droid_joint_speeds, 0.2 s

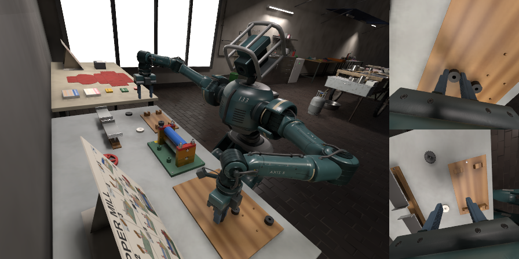R joints 132 66 -115 97 -73 102 -60, 427 -380 160, 0 -1 -100, -100 1 0, 55. L joints 96 64 -95 96 93 -91 -44, 467 356 19, -1 1 -100, -97 -24 1, 26. Torso joints 266. Base. Camera 790 593 522, -53 -70 -48, -82 56 11

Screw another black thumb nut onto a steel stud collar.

[-0.02, 0.01, -0.01, 0.02, -0.02, -0.03, 0.00, 0.50, 0.17, -0.07, 0.03, 0.08, 0.09, -0.16, 0.37, 1.00, 0.014, 0.000, 0.000, 0.00]
